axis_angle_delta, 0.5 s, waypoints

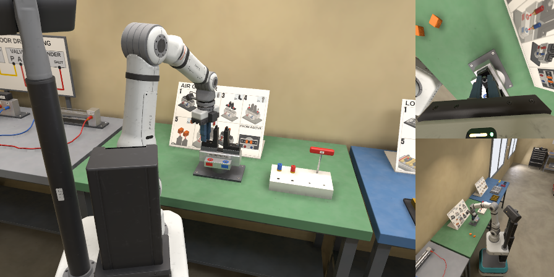R 387 -244 143, -1 -1 -100, 67 -74 0, 12. Base. Camera -727 -76 678, 89 -14 -43, -15 -99 2

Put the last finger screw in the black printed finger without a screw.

position: 0.1 0.1 -0.1; rotation: 0.00 -0.01 -1.00 70.9; gripper: 0.0
base: 0.0 0.0 0.0
